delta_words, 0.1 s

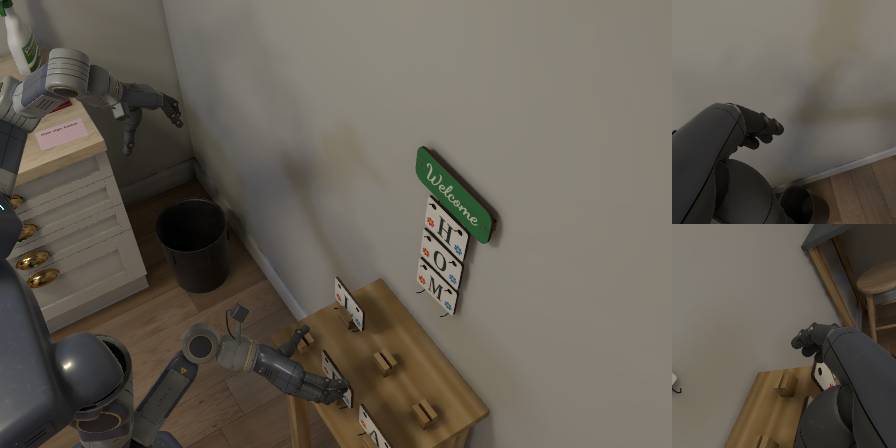R -22 1247 707, 79 37 49, 53 0 -85, 96, tips 15 -24 116, 21 117 117, 4 118 118, -12 119 115, -28 114 95. L -360 1003 1058, 0 100 0, -72 0 -70, 96, tips 15 12 123, 21 -106 124, 4 -106 125, -13 -107 122, -28 -104 102. Base. Camera 1428, 0 77 64, 100 0 0

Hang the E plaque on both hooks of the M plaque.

R left 15 down 33 near 10 tipleft 1t500500500i500500500m500499501l500501499 L right 0 tipaway 0 B500500500
